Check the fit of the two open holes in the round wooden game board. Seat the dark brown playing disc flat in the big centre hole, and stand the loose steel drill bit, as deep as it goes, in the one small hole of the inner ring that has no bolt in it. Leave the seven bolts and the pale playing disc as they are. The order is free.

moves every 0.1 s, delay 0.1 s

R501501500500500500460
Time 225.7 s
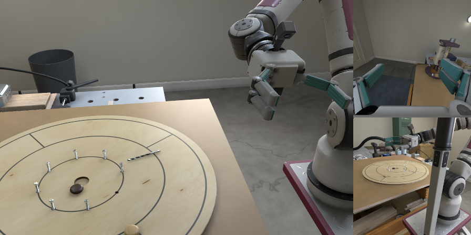C530 R549564368523513403403491476120e596530484

R494502502501503499460
R483504505503508498460
R472506508505513497460
R465509511507516495467
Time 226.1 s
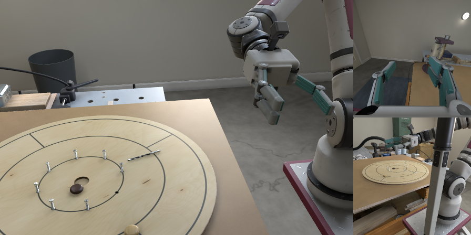C530 R544565369515515402402494484073e597529483

R459511513508519494500e515487482
R452513515510523494500e514485478
R449516516510524493500
R449518516510525493500
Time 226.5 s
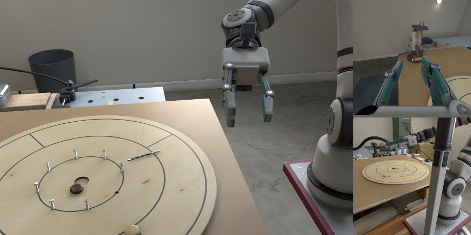C530 R527569375491526404400502510046e603524475

R449520516511525493500
R450521517511525494500
R450523517510525494500e491485459
R451525517510525493500e486486453
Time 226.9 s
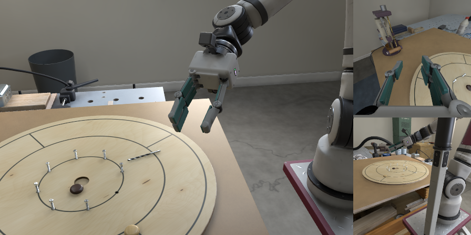C530 R501578383459545421414508550046e603515459

R457523515509523494500e485487450
R466520512508519495500e486490451
R472518509507515496500e486494451
R473517509506515497500e485497436
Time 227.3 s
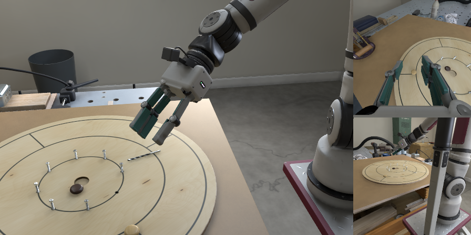C530 R484588389442558443434508575046e596510438

R471518510507516496500e483502424
R469520512507517496500e478508432
R467523513507518496500e474514440
R463527514509521494500
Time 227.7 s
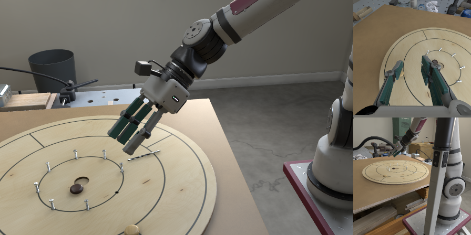C530 R472595393436566461451504587046e587511407

R460531515510523493500
R461531515510523494500
R464530514510522495500
R470527511509520496500
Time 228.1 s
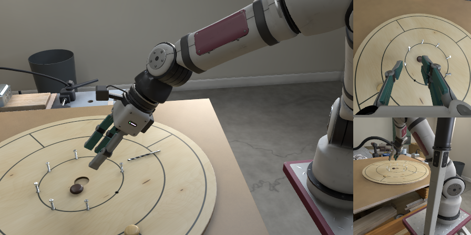C530 R453610400436577496486493599046e570526377

R475524509507517497500
R479522508505512497500
R484519507503507498500
R488517505
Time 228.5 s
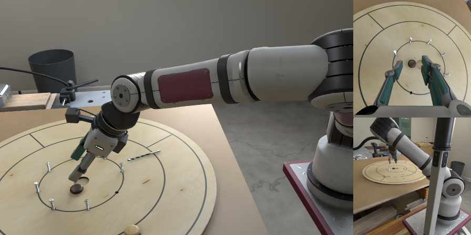C530 R442621404443580517507484598046e555548359

R492514503500501501500
R496510502
R500508500
hold
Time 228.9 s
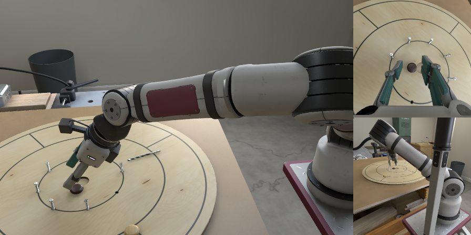C530 R439627405443580519509484598046e550553358

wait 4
R501500501
hold
R502500502
hold
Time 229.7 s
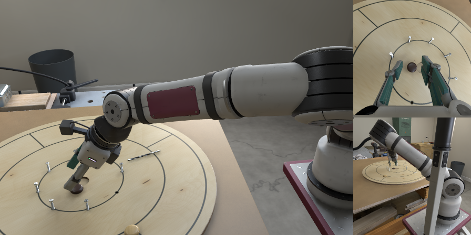C530 R439627405443580519509484598046e550553358

hold
R499506502
R498512504
R498515504501499500500e493508499
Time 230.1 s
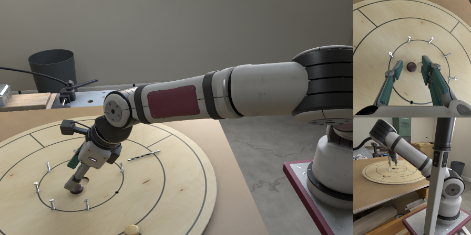C530 R439628406443580519509484598046e550553359

R500515502e495506499
R501513501500500500500e497503500
R501509501
R501506501
